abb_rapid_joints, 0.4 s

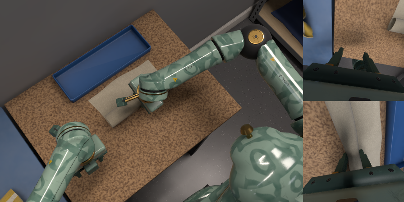R joints 111 9 -107 92 -124 86 -30, 548 2 32, 24 -1 -97, 97 2 24, 36. L joints 111 60 -87 121 142 -121 105, 441 257 134, -8 0 -100, 2 -100 0, 61. Torso joints 193. Base. Camera 232 274 1138, 24 -25 -94, -59 -81 6
T_ROB_R: MoveAbsJ [111.4,9.4,-107.4,92.3,-124.1,85.9,-30.4], vmax, fine, tool0;
T_ROB_R: g_MoveTo 35.8;
T_ROB_L: MoveAbsJ [111.2,59.6,-86.7,121.0,142.2,-120.6,104.8], vmax, fine, tool0;
T_ROB_L: g_MoveTo 60.5;
Set_torso [192.9];
Set_base [0.0,0.0,0.0];

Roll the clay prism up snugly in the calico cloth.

T_ROB_R: MoveAbsJ [107.7,-1.3,-108.3,55.2,-97.9,105.5,-71.5], vmax, fine, tool0;
T_ROB_R: g_MoveTo 27.9;
Set_base [0.1,0.2,0.0];
